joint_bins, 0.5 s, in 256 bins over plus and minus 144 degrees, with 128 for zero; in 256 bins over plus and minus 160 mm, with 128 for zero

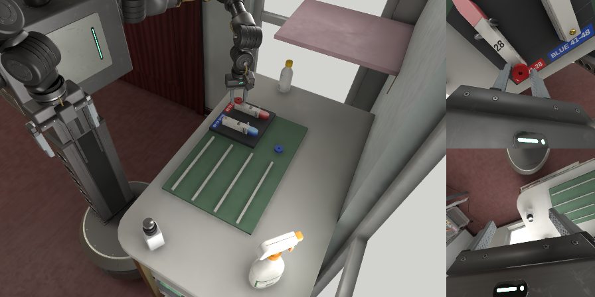R joints 133 28 -94 138 -70 37 -154, 340 -160 404, 0 0 -100, 0 100 0, 110. L joints 73 78 -98 115 -69 -13 -98, 347 497 75, 0 0 -100, -68 -73 0, 40. Torso joints 902. Base. Camera 908 -328 952, -39 51 -77, 78 63 2

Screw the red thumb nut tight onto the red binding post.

128 128 128 128 128 128 128 255 128 128 128 128 128 128 183 93 128 128 128 128
